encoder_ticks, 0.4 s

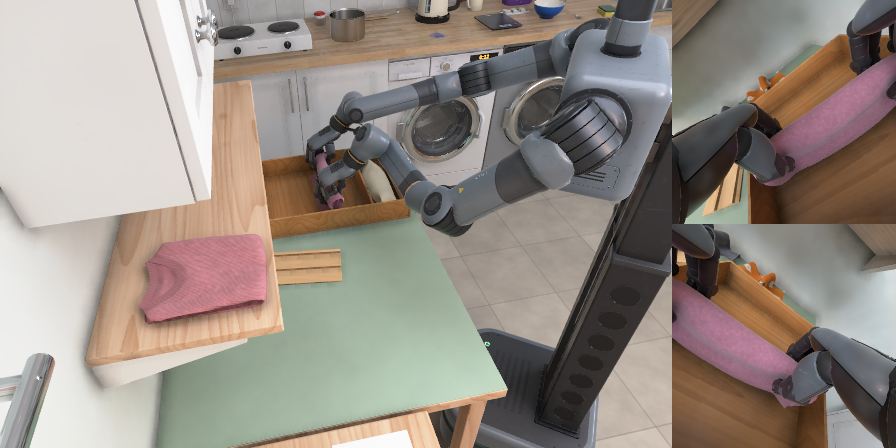R joints 60 21 -57 43 72 -38 -11, 757 -78 884, 3 6 -100, 81 59 6, 7, tips 18 34 123, 25 59 125, 6 57 124, -14 43 56. L joints 40 10 -50 68 -3 -84 91, 657 54 884, 7 0 -100, -80 -60 -5, 10, tips 17 -33 123, 25 -60 124, 6 -58 124, -14 -43 57. Torso joints 739. Base. Camera 128 1015 1699, 36 -68 -64, -90 -44 -5
2733,2283,1402,2535,2867,1616,1922,7,18,34,123,25,59,125,6,57,124,-14,43,56,2508,2159,1484,2820,2012,1095,3082,10,17,-33,123,25,-60,124,6,-58,124,-14,-43,57,739,0,0,2048

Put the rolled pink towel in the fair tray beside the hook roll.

2709,2311,1399,2589,2846,1611,1952,0,18,47,119,24,51,122,6,51,122,-13,43,56,2498,2155,1481,2829,2008,1086,3085,0,18,-43,120,25,-55,122,6,-52,121,-13,-43,56,739,0,0,2048
